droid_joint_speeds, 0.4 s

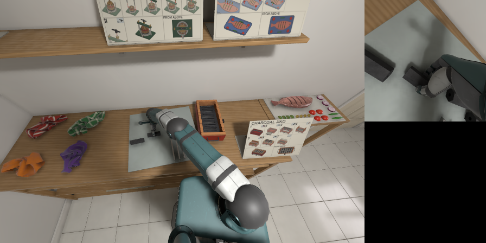R joints -44 88 42 43 28, 509 467 37, -50 -9 -86, 82 27 -50, 17, tips 15 25 124, 15 70 125, 6 44 72. Torso joints 852. Base. Head 7 55. Camera 12 182 953, 57 7 -82, 12 -99 0

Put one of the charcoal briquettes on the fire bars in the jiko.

[0.02, -0.24, 0.28, -0.03, 0.02, 0.98, 0.000, 0.004, -0.001, 0.001, -0.003, -0.001, 0.000, 0.000, -0.010, 0.000, 0.000, 0.000, 0.000, 0.00, 0.00]
